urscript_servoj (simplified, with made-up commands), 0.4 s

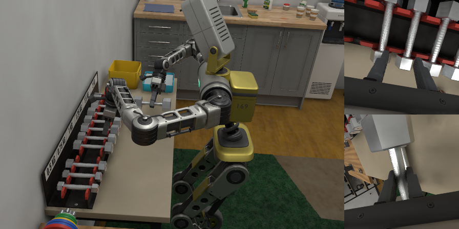R joints 64 79 -74 139 97 -45 58, 318 -130 111, 16 69 -71, -4 -71 -70, 19. L joints 88 34 -83 101 76 -90 66, 491 118 125, 24 0 -97, 0 -100 0, 46. Torso joints 373. Base. Camera 223 1333 942, 0 -86 -52, -100 -3 5
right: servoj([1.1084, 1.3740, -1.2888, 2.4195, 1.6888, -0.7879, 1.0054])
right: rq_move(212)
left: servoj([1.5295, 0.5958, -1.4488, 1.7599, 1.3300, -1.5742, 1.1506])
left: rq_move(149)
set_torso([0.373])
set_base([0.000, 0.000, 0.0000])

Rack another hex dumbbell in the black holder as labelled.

right: servoj([1.1518, 1.3901, -1.1940, 2.1765, 1.9873, -0.9331, 0.6991])
right: rq_move(255)
left: servoj([1.5038, 0.4600, -1.4592, 1.9565, 1.2981, -1.6478, 1.4794])
set_base([0.000, 0.000, 0.0004])
